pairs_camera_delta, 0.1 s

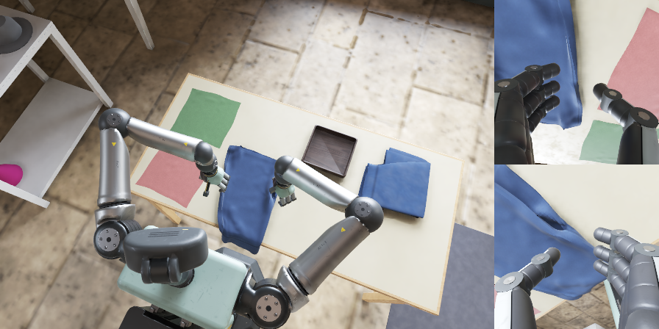R 141 119 1333, 4 37 93, 47 81 -35, 41, tips 0 -30 145, 23 29 147, 0 29 147, -23 29 147. L -132 79 1360, 5 38 92, -96 -24 16, 40, tips 0 30 145, 23 -28 146, 0 -28 147, -23 -29 147. Base. Camera 1443, -3 -38 -93

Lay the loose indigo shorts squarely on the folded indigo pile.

R: position x=-1 y=+2 z=+1 rotation rx=+0.3 ry=+3.5 rz=+8.5 grip=+1 thumb thumb_x=+0 thumb_y=+0 thumb_z=+0 index index_x=+0 index_y=+0 index_z=+1 middle middle_x=+0 middle_y=+1 middle_z=+0 ring ring_x=+0 ring_y=-1 ring_z=-1 | L: position x=+2 y=+0 z=+2 rotation rx=+0.1 ry=+0.6 rz=-0.2 grip=+1 thumb thumb_x=+0 thumb_y=+0 thumb_z=+0 middle middle_x=+0 middle_y=+0 middle_z=-1 ring ring_x=+0 ring_y=+0 ring_z=+0 | base forward=+0 left=+0 turn_left=+0.0
